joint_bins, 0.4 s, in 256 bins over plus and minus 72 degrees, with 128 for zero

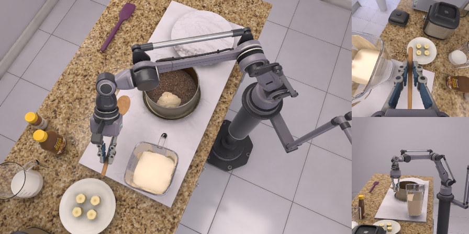R joints 6 32 85 38 74 105, 630 73 232, 34 56 -76, 88 -47 5, 11. Camera 484 276 1023, -11 -30 -95, -94 34 0

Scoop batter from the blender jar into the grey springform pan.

116 133 102 125 128 119 0
